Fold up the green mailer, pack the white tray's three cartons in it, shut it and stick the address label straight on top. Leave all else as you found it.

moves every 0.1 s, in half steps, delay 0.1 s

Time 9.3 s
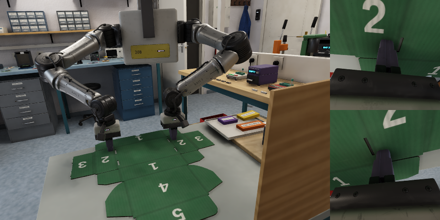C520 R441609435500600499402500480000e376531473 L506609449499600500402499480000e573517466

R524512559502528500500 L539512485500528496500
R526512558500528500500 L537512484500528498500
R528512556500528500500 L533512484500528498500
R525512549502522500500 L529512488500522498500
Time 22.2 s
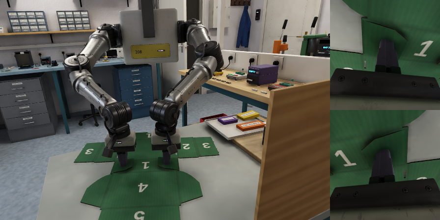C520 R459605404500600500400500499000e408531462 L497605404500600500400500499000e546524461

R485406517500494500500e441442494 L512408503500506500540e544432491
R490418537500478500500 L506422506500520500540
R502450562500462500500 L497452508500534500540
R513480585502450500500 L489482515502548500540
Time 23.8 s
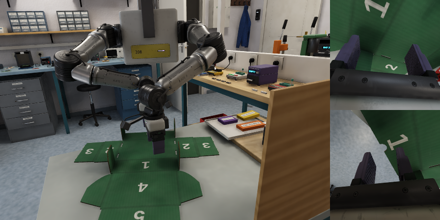C520 R479600468500600500483500402040e402529463 L487598412500600500479500598084e545519460

R518542529500482500500 L490556507500522500500
R506532508500494500500 L496538500498508500500
R500520498 L498522500
R500492498 L500504500502500500500
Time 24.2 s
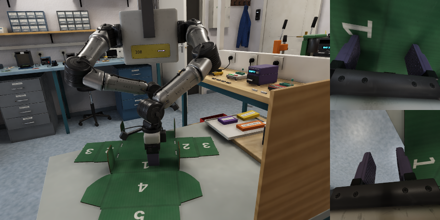C520 R484609477500600500501500400040e409535464 L485608413500600500498500600084e541526462

R498486500500502500500
L500500500500500500500
hold
hold
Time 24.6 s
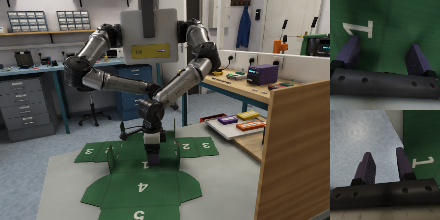C520 R484607477500600500501500400040e408534463 L485609413500600500498500600084e541527462

hold
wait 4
R500506502 L500504500
R500510502500498500500 L500508500
R500510502 L500512500500502500500
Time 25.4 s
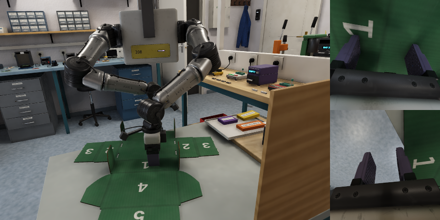C520 R484608477500600500501500400040e408535464 L485609413500600500498500600084e541527462

R500508500 L500514502
R500504494 L500516502
R499502490 L500516502500500500500
R499500490
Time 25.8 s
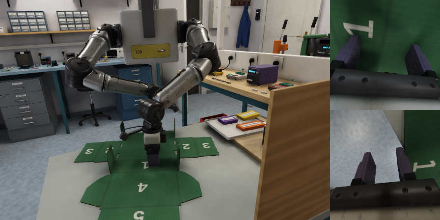C520 R484610476500600500502500400039e408535464 L485609413500600500499500600084e540527462

R499498488
R499494488
R499488488
R499478486498502500500
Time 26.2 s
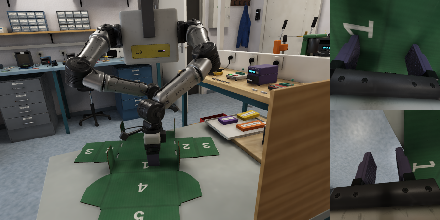C520 R484609476500600501502501400038e408535464 L485609413500600500499500600084e540527462

R501470484
R499470488
R499468488
R499466484
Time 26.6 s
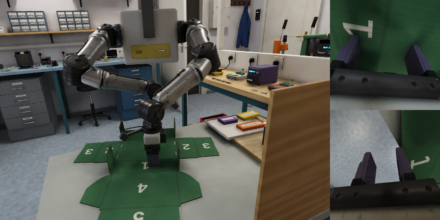C520 R484603474500600501501501400039e407532462 L485609413500600500499500600084e540527462

R499470482496500500500
R491474491482500499500
R482478499468500500500
R468496498458500501500e490486497
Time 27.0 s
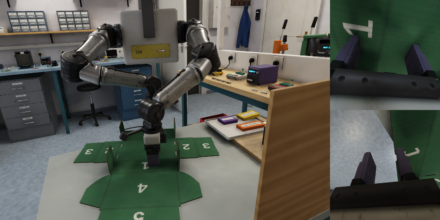C520 R483598472500600492501492400040e407529462 L485609413500600500499500600084e540527462

R459516491454500499500
R451530479456500499500
R448536475460500499500
R458530475470500500500
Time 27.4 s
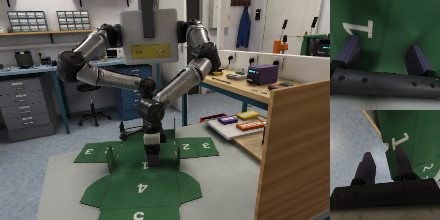C520 R473603467501591458501458409040e401530463 L485609413500600500499500600084e540527462

R471518478482500499500
R485508479490500501500
R495500480
R501488484
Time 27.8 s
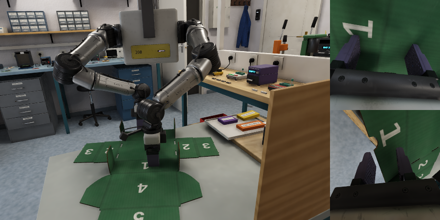C520 R469605463501587450501450413040e398531464 L485609413500600500499500600084e540527462

R499476488502500500500e497472492
R499474484510500499500e494466492
R498478476518500501500
R500482470524500500500
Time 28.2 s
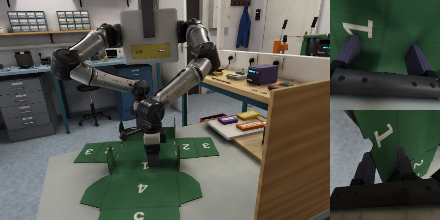C520 R469601460500590457502457410041e396524463 L485609413500600500498500600084e540527462

R502486468530500500460
R500492464536502502500
R500494464538502502500
R500496466540502499500
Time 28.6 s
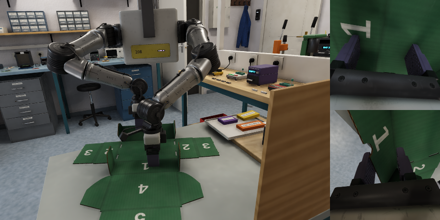C520 R469599455500598478502478402036e395520462 L485609412500600500498500600084e540527462

R500498470538502500500
R501500482524502500500
R502502494510502499500
hold
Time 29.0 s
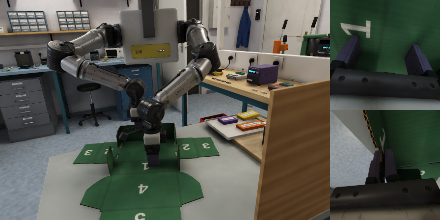C520 R469598449500600499502499400003e396518461 L485609413500600500499500600084e540527462

hold
R498504506504500500500
R498506502 L502514504
R498508498 L507506492
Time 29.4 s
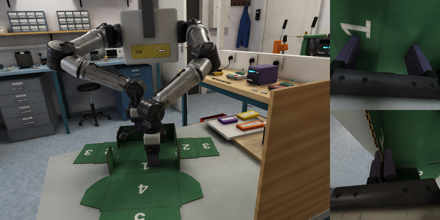C520 R469598448500600499502499400003e396518461 L485609413500600500499500600084e540527462

R496508496502500500500 L516494475
R496510496 L533478452
L542464443500498500500
L557470456
